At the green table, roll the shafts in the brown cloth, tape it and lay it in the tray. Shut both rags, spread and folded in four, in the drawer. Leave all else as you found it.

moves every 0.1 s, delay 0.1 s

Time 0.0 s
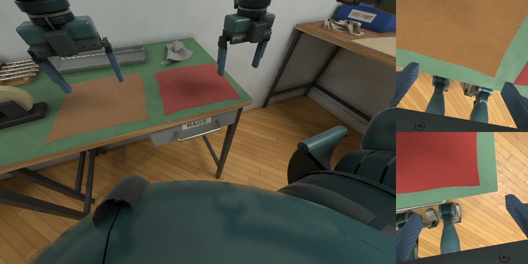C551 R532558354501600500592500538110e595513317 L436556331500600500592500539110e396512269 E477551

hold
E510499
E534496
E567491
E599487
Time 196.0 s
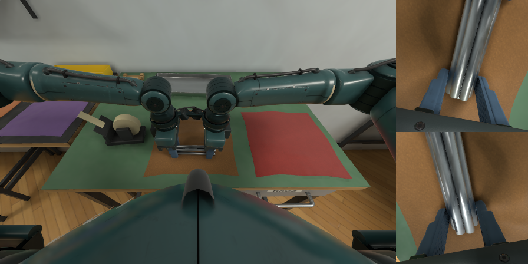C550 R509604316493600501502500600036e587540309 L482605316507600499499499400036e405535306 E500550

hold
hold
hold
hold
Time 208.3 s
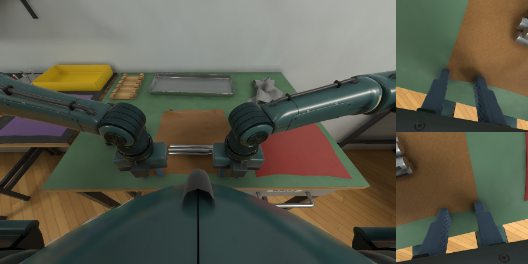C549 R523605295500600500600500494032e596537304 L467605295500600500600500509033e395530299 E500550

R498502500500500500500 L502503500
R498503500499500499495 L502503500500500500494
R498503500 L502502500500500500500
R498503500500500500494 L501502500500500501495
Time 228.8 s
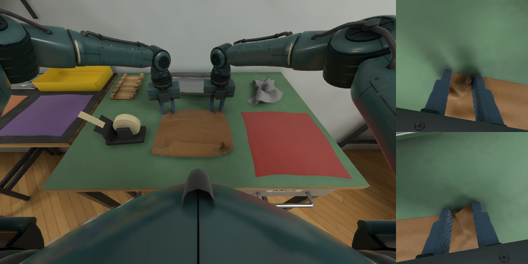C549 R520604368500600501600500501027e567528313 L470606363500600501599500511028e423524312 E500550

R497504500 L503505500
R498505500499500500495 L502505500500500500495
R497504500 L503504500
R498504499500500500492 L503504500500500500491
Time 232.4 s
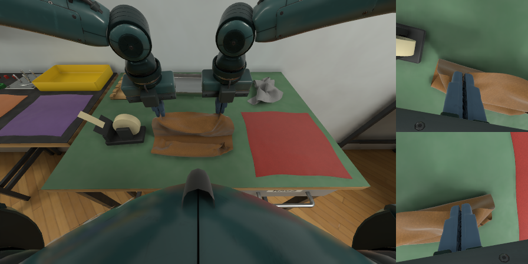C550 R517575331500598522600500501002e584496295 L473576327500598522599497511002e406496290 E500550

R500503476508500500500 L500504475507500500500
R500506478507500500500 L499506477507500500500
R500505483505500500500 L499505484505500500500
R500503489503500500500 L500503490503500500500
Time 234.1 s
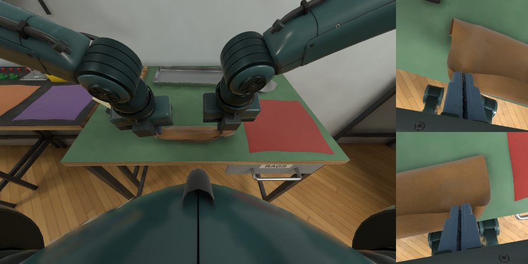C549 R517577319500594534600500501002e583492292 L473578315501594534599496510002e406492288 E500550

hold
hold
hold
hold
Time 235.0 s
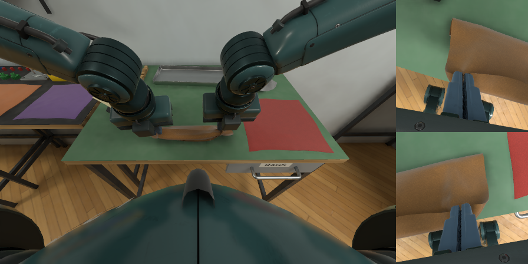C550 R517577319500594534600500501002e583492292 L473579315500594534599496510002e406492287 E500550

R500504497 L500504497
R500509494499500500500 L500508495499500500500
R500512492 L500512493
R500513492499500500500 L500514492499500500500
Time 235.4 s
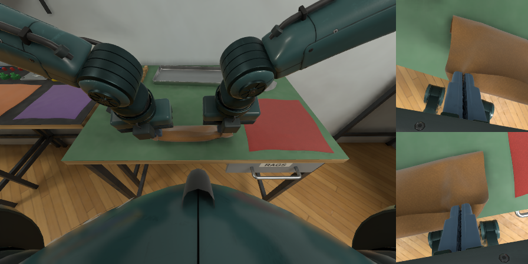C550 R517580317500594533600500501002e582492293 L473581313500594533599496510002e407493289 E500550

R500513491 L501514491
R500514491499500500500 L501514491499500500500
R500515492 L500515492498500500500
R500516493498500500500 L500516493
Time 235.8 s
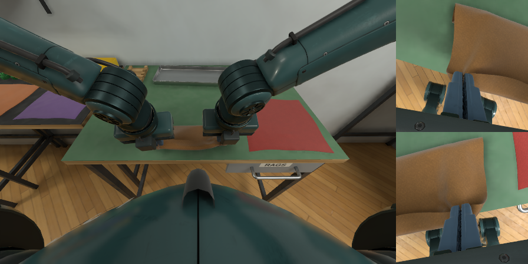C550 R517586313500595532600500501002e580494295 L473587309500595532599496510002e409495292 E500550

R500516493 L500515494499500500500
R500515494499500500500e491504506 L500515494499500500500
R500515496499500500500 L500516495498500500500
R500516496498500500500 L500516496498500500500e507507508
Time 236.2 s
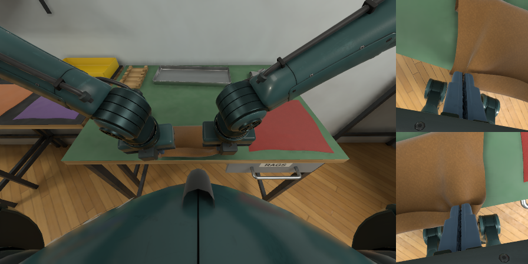C550 R517593311500595530600500501002e577497299 L473594306500596530599496510002e412499296 E500550

R500515497498500500500 L500515497e506506507
R500511498 L500511497499500500500
R500506498 L500507498
R500503499
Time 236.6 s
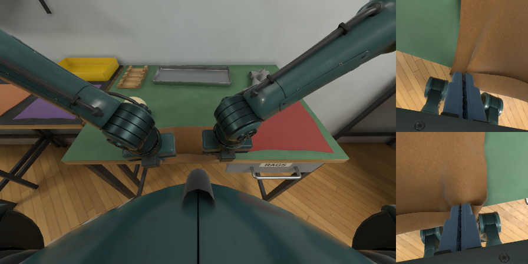C550 R517599309500596528600500501002e575500301 L473600305500596528599497511002e414501298 E500550

hold
hold
hold
hold
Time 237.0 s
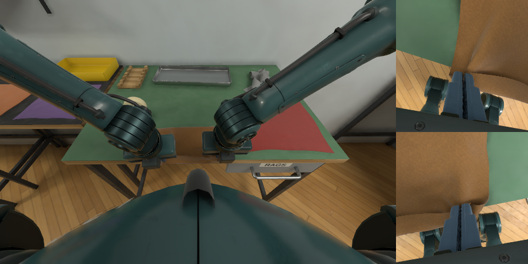C550 R517599309500596528600500501002e575500301 L473600305500596528599497511002e414501298 E500550

hold
hold
hold
hold
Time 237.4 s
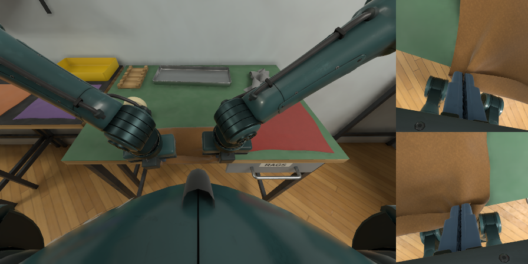C550 R517599309500596528600500501002e575500301 L473600305500596528599497511002e414501298 E500550

hold
hold
hold
hold
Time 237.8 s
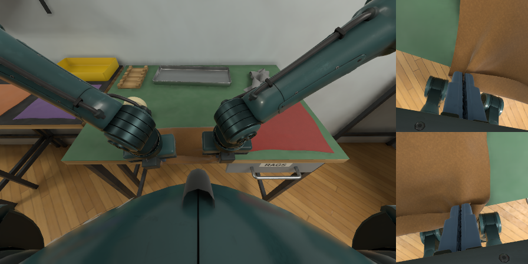C550 R517599309500596528600500501002e575500301 L473600305500596528599497511002e414501298 E500550

hold
R500500500500500500505 L500500500500500500505
hold
R500500499499500500510 L499500500500500500510
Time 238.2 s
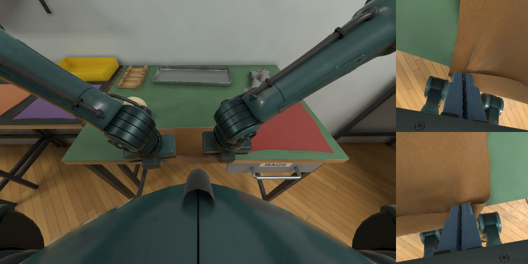C550 R517599309500596528600500501004e575500301 L473600305500596528599497511005e414501298 E500550

L499500499499500500500
R500499499499500500513 L499500499499500500512
R501498499498500500500 L499498500498500500500
R502495499497500500515 L497496500497500500514
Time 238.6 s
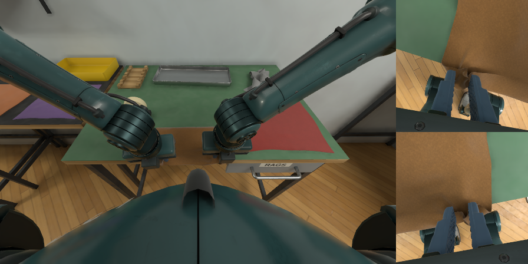C550 R517599309500596526600500501026e576500301 L472600305500596526599497511026e413501298 E500550

R504489500494501500500 L495489500495500500500
R506483502492500499511 L494482501492500500511
R505483503492497499500 L496482503492503500500
R503486504493494500504 L498487504493507501504
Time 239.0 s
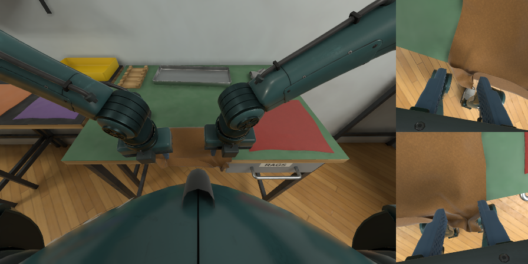C550 R519593309501598517600499501045e582499298 L470594305501598518599498510045e406499293 E500550

R502492505495490499500 L499492506495512502500
R501496506497487499503 L500495508497516502503e497502499
R500497506497485499500 L501497508497517501500e498502501
R500497506497485499504 L502498509497517501504
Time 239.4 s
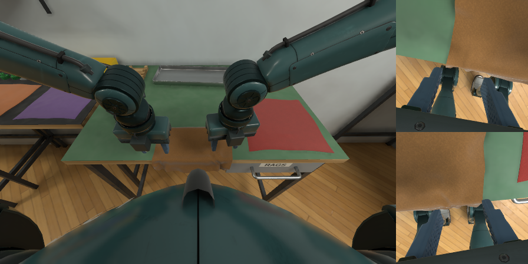C550 R520590311499599511598499517053e586501298 L470591308501599511600500491052e404500292 E500550

R500498507498485499500 L502498509498518501500
R500499507498485499504 L501498509498518502504
R499498507497485499500e500503501 L501498509498518502500
R499498507497485499503 L502498509497517501503
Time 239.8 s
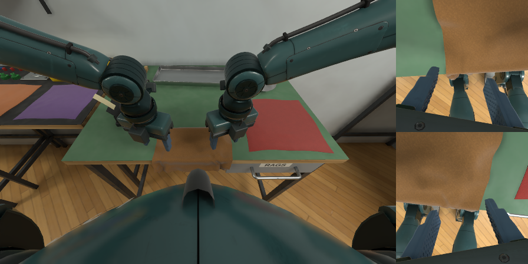C550 R519589314499600507592499539061e587504299 L471590312502600507594501465060e404503294 E500550

R500498507497485499500 L502498509497517501500
R500498506498485499504 L501498509498518501504
R500498506498486499500 L501498508498518501500e504503504
R499498506498486499504 L501498509498517501504e505501504
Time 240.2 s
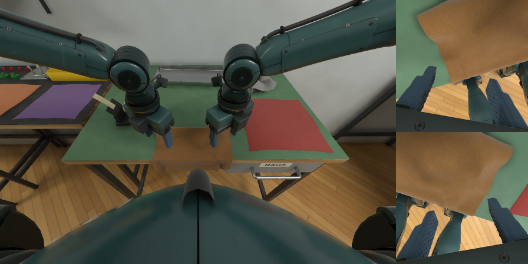C550 R519588317499600503581499559068e587506300 L471589316502600503581500442067e404505296 E500550

R498499507498485499500 L502499509498517501500
R498500508498484500503 L503500509498518501503
R496500509499483501500 L504500510499518500500
R495501510500483501504 L505500511501517499504
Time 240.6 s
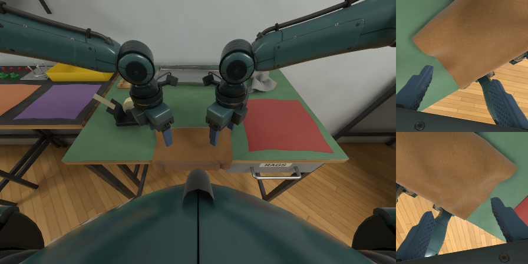C550 R519588320499600500565501576075e587509302 L472589320501600500563499422074e406508298 E500550

R494501510501483502500 L505501510501517498500
R493502510501482502503 L505502510501518498504
R493502510501482502500e495504504 L506502511501518499500
R493502510500482502504 L506502511501518499503
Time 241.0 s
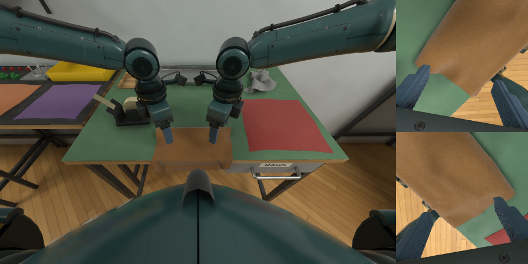C550 R516589325497600500542501591082e585512304 L475590324503600500540499408082e407511300 E500550

R494501510501483502500 L505502510500517498500
R494502510501483502503 L505502510500517498503e503504503
R493502509501483501500 L505501510501517499500
R494501509500484501500 L505501510501516499500
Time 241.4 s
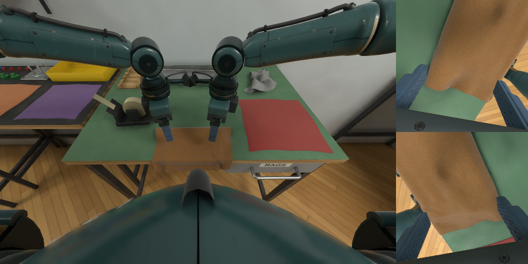C550 R513589329494600500517501599089e584515305 L477590329506600500515499401088e408513302 E500550

R496501506500488501500 L504501507501512499500
R497501504500493501500 L502501504500507499500
L501500502500503499500
R500500501500499500500 L500500501
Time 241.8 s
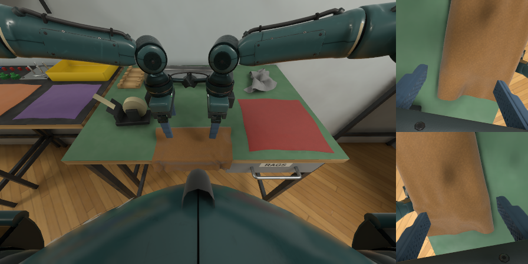C550 R512589332493600499502501600089e583517306 L479591332507600499499499400088e409515303 E500550

hold
R500500500
hold
R499502500 L501501500
R499504501 L501503500
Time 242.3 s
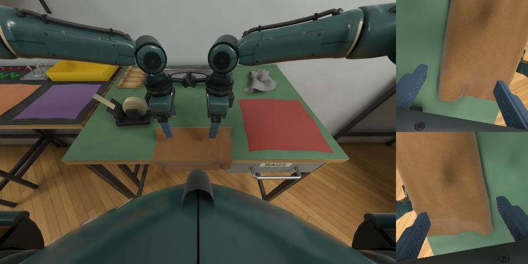C550 R512590332493600499501501600089e583517306 L479591332507600500499500400088e409515303 E500550

R498507502 L503507500
R497509502501500501500 L504509500500500501497
R496511502e495501502 L504510500
R496511502500500500497e494502503 L504511500
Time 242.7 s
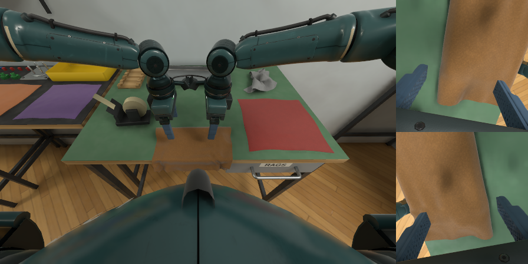C550 R511593332493600500501500600089e582518307 L480594332506600500499500400085e411516304 E500550

R496511502500500500500 L504512500
R497512502 L503512500
R499512501 L502512500501501500500
R499511500 L501511500501501500497
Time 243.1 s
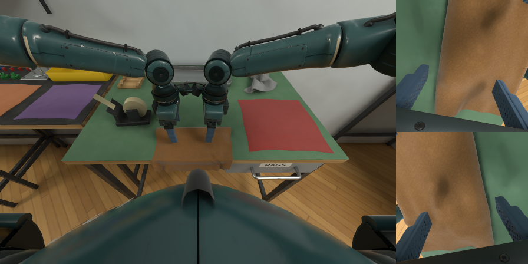C550 R509598333493600500501500600086e580521309 L481599332506600500499500400085e412519306 E500550

R499512499 L500511499500500500500
R500511500 L500511499
R500508500 L500509500
R500505500 L500505501
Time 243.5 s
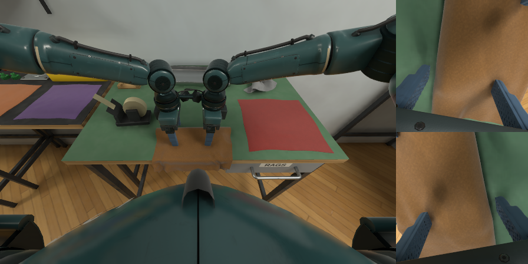C550 R509603333493600500501500600086e579524310 L482604331506600500499500400082e413521307 E500550

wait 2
R500500500
hold
R500500500500500500497 L500500500500500500497
hold
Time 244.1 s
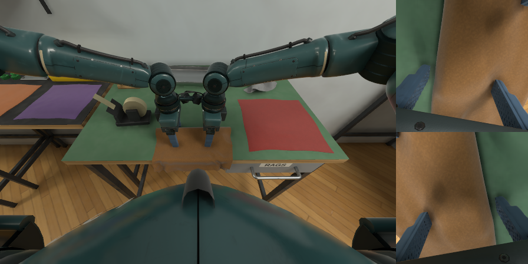C550 R509604333493600500501500600085e579524310 L481605332506600500499500400081e413521307 E500550

R500500501 L500500501500500500497
R500500502500500500497 L500500501500500500497
R500500502 L500500501500500500497
R500500501500500500497 L500500501500500500497
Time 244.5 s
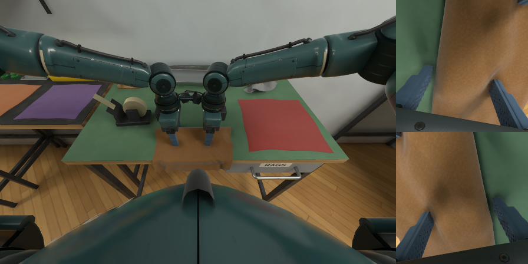C550 R509604334493600500501500600080e579524310 L481605332506600500499500400075e413522307 E500550

R500500501 L500500502500500499497
R500500502500500500497 L500500502500500499497
R500500502 L500500502500500500497e502497500
R500500502500500500497 L500500501500500500497
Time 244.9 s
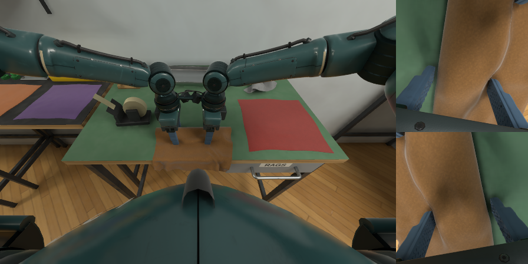C550 R509604334493600500501500600074e579524310 L482605333507600500499500400069e413521307 E500550

R500500502 L500500501500500500497
R500500502500500500497 L499500502500500500497
L500500502500500500497
R500500501500500500497 L500500501500500500497
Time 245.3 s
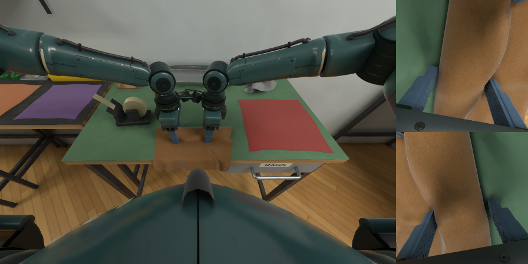C550 R509604335493600500501500600068e579524310 L481605333507600500499500400063e413521307 E500550

L500500500500500500497
R500500500501500500497 L500500500500500500497
R500500500 L500500500500500500497
R500500500500500500497 L500500500500500500497
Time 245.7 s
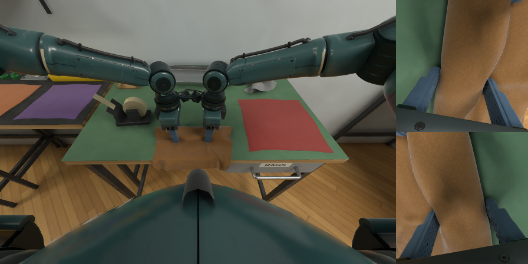C550 R509604335493600501501499600062e579524310 L481605333507600500499500400057e413521307 E500550

L500500500500500500497
R500500500500500500497 L500500500500500500497
hold
R500500501500500500497
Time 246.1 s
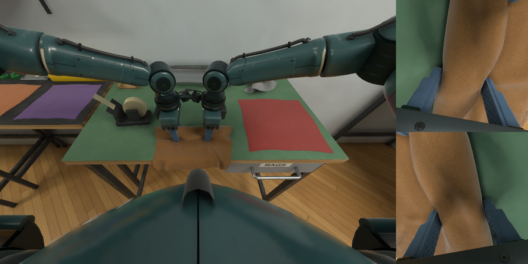C550 R509604335493600500501500600056e579524310 L481604333507600500499500400053e413521307 E500550

hold
hold
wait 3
R500500500500500500497 L500501500500500500497
hold
